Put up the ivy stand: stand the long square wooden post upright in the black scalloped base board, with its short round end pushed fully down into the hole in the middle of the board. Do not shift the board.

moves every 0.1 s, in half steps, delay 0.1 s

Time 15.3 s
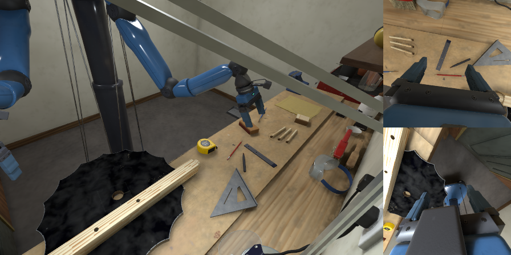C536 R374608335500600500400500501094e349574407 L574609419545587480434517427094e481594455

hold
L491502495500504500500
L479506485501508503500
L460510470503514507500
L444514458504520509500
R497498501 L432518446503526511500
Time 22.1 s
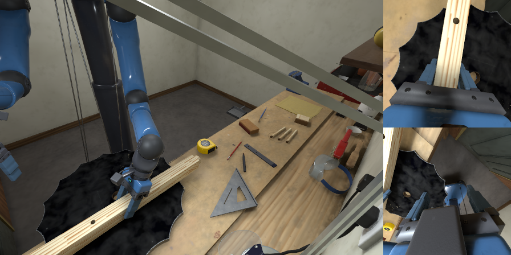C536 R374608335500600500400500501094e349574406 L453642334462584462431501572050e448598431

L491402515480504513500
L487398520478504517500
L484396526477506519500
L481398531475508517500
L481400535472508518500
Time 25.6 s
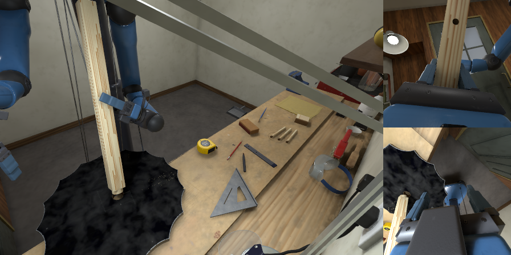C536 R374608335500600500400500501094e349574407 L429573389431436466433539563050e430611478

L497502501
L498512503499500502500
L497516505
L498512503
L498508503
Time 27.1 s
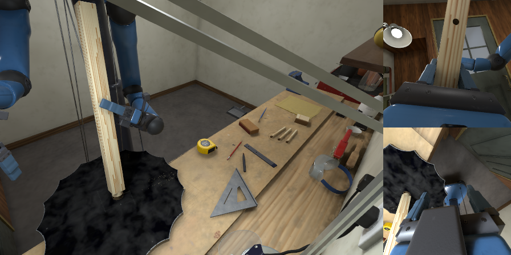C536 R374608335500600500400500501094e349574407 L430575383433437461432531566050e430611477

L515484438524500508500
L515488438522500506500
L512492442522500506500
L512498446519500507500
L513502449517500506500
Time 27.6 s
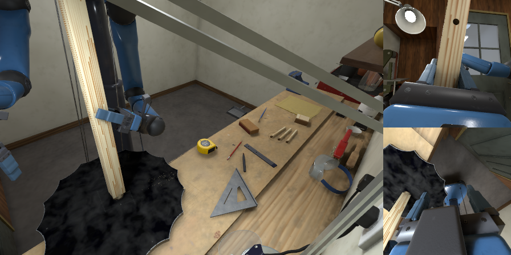C536 R374608335500600500400500501094e349574407 L435572366436443448431513571050e435610468

L511506452516500505500
L509512459514500504500
L509514466512500503500
L506514475509500501500
L503512488506500501500
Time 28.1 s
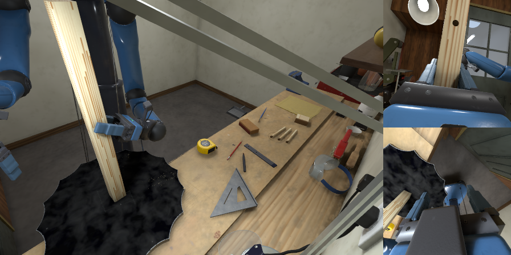C536 R374608335500600500400500501094e349574407 L438575354438447442431501572050e438609461

L502510497503498499500
L502504501
L499496502
L499492502
hold
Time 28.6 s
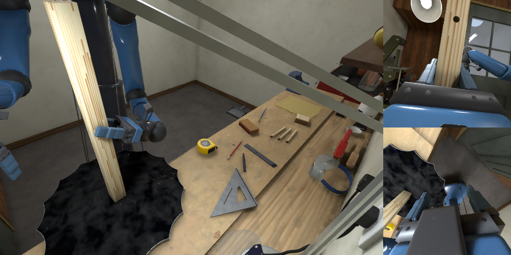C536 R374607335500600500400500501094e349574407 L438576353439449440430500571050e439609460

hold
hold
L499500502500500500540
L499500502500500500540
L499500502500500500540
L500498500500500500536
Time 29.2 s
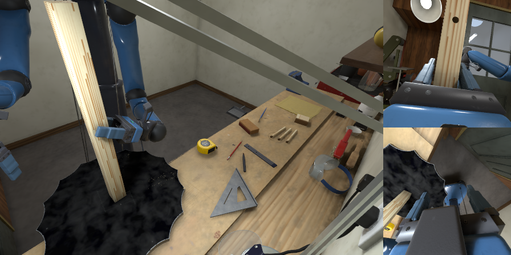C536 R374608335500600500400500501094e349574407 L438576353439449440430500572065e439609460

L500498500
hold
hold
hold
L506502506
L515506514
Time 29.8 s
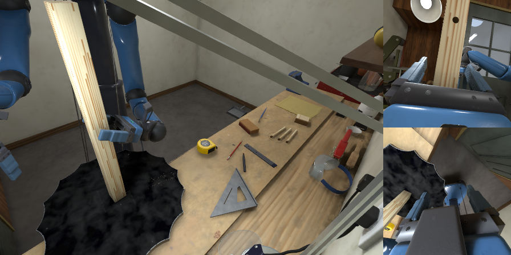C536 R374608335500600500400500501094e349574407 L438576353439449440430500572094e439609460

L526512526
L538518538
L545522545
L549524547
L545522545
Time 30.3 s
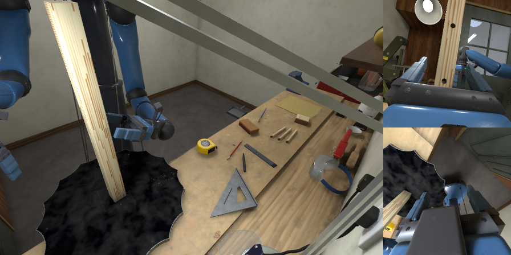C536 R374608335500600500400500501094e349574407 L446580361439449440430500571094e439610464

L538518538
L530514528
L521510520
L512504512
hold
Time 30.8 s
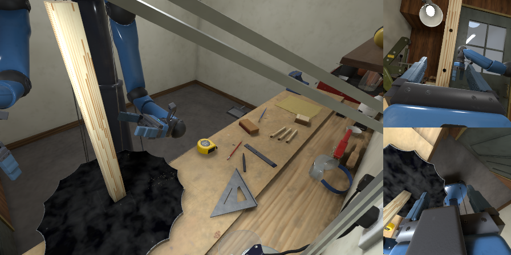C536 R374608335500600500400500501094e349574407 L456585371439449440430500571094e439610466

hold
hold
L500500500
hold
hold
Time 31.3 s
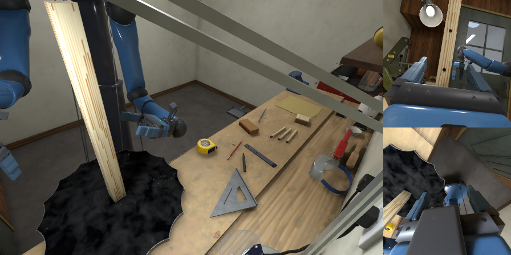C536 R374608335500600500400500501094e349574407 L456585371439449440430500572094e439610466

hold
hold
hold
hold
hold
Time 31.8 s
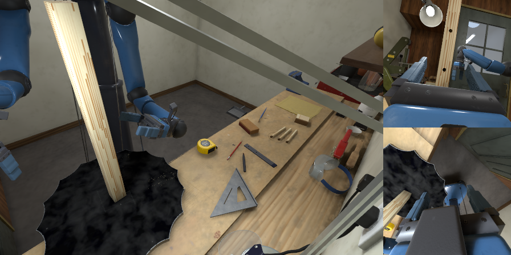C536 R374608335500600500400500501094e349574407 L456585371439449440430500572094e439610466

done
